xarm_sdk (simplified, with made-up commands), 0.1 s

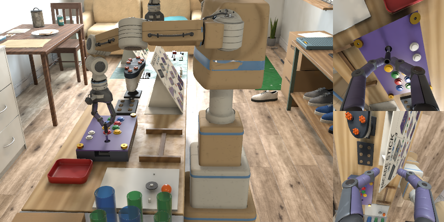R 302 -316 330, 0 0 -100, -99 -14 0, 38, tips 0 -27 146, 0 27 147. L 466 173 134, -4 1 -100, 94 -34 -4, 9, tips 0 11 146, 0 -15 146. Base. Camera 157 1364 749, 5 -90 -43, -100 -5 -2
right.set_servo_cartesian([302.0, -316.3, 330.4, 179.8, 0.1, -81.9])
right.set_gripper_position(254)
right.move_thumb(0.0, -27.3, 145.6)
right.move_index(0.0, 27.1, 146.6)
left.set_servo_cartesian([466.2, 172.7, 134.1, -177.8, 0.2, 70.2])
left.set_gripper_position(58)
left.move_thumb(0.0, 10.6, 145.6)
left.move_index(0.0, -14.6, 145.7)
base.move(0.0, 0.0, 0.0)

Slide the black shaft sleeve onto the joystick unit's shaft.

right.set_servo_cartesian([301.7, -316.0, 330.6, 179.8, 0.0, -81.9])
right.move_thumb(0.0, -27.2, 145.9)
right.move_index(0.0, 26.7, 146.8)
left.set_servo_cartesian([466.8, 173.5, 127.8, -177.8, 0.1, 70.3])
left.set_gripper_position(0)
left.move_thumb(0.0, 2.5, 141.8)
left.move_index(0.0, -3.0, 141.1)
base.move(0.1, 0.0, 0.0)
